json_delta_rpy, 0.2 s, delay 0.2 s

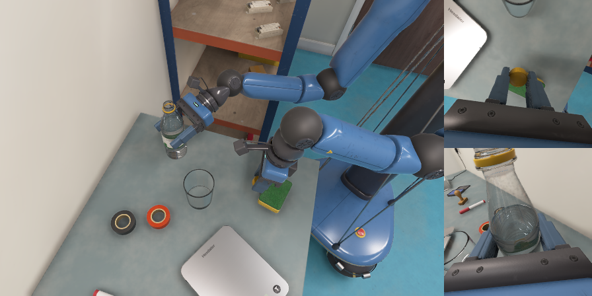R 643 -430 912, 96 -2 -27, -2 -100 0, 63. L 549 -175 910, 14 -12 -98, -81 -59 -4, 30. Camera 846 -21 1540, -38 -38 -84, -75 66 4

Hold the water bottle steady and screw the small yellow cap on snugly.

{"right": {"position": {"x": -24.7, "y": 30.0, "z": 0.1}, "rotation": {"roll": 0.0, "pitch": 0.1, "yaw": 3.9}, "grip": 0.62}, "left": {"position": {"x": -7.0, "y": -25.7, "z": 33.9}, "rotation": {"roll": 0.7, "pitch": 0.7, "yaw": -1.7}, "grip": 0.27}}
